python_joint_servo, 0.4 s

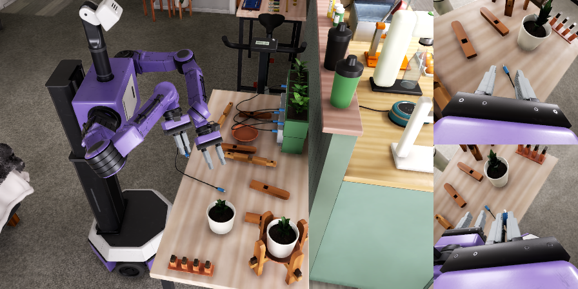R joints 141 63 66 137 36 143 67, 385 -291 202, 30 -49 -82, -86 -52 0, 11. L joints 99 -5 81 79 65 46 20, 499 -266 104, 34 -64 -68, -88 -47 0, 42. Torso joints 692. Base. Camera 519 -1217 1086, -2 73 -68, 100 1 -1
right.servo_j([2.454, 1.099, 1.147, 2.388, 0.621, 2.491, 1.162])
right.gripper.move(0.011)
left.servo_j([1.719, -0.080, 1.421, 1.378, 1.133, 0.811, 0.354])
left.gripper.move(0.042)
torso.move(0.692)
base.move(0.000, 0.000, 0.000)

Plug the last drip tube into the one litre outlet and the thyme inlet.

right.servo_j([2.453, 1.103, 1.150, 2.390, 0.624, 2.489, 1.162])
right.gripper.move(0.000)
left.servo_j([1.699, -0.089, 1.420, 1.360, 1.143, 0.791, 0.329])
